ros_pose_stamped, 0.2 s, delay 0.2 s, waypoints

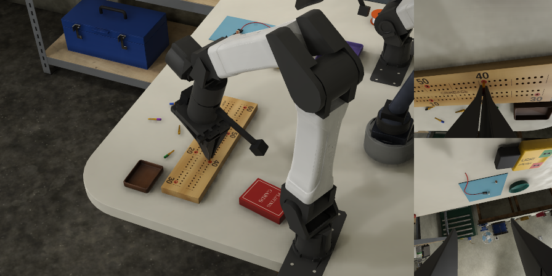R 286 -299 118, 80 9 -60, -8 100 4, 75. L 309 188 37, 29 -12 -95, 38 93 0, 4. Camera -141 1059 963, 34 -66 -67, -91 -42 -5
right_pose: {position: {x: 0.2864, y: -0.2989, z: 0.1177}, orientation: {x: -0.024, y: 0.894, z: 0.037, w: 0.446}}
right_gripper: {position: 0.0750}
left_pose: {position: {x: 0.3095, y: 0.1879, z: 0.0367}, orientation: {x: 0.189, y: 0.969, z: -0.031, w: 0.157}}
left_gripper: {position: 0.0038}

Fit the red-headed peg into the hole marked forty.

right_pose: {position: {x: 0.2864, y: -0.2988, z: 0.1177}, orientation: {x: -0.024, y: 0.894, z: 0.037, w: 0.446}}
left_pose: {position: {x: 0.3094, y: 0.1879, z: 0.0368}, orientation: {x: 0.189, y: 0.969, z: -0.031, w: 0.157}}
left_gripper: {position: 0.0254}
